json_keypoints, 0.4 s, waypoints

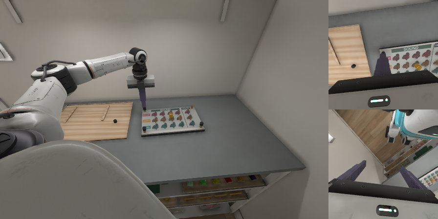R 293 -231 383, 0 0 -100, 0 100 0, 128. L 460 519 73, 0 0 -100, 77 -64 -1, 0. Base. Head 43 39. Camera 133 59 487, 57 53 -63, 68 -73 0
{"right": {"points": [292.9, -231.2, 503.0, 292.8, -305.2, 383.0, 293.0, -157.2, 383.0]}, "left": {"points": [460.8, 518.7, 192.7, 467.9, 512.9, 72.7, 452.5, 525.7, 72.8]}, "base": [0.0, 0.0, 0.000], "head": [0.750, 0.681]}

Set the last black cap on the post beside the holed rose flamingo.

{"right": {"points": [292.4, -231.5, 503.1, 292.4, -305.4, 383.0, 292.6, -157.4, 383.1]}, "left": {"points": [404.6, 528.5, 211.5, 429.8, 524.1, 92.1, 395.3, 553.0, 92.2]}, "base": [-0.2, 0.0, 0.000]}
